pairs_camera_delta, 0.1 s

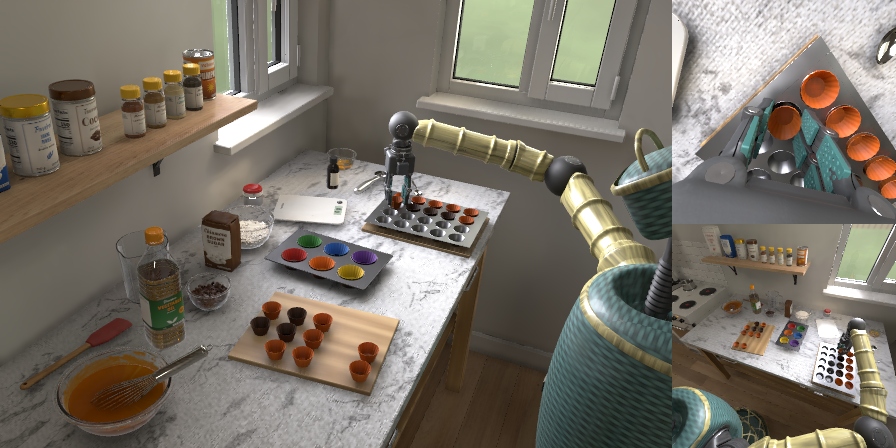R 188 -85 1944, -4 87 48, 99 -2 13, 38. Base. Camera 913, 4 -88 -48

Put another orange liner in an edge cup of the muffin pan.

position x=+0 y=+2 z=+1 grip=+14 | base forward=+0 left=+0 turn_left=+0.0
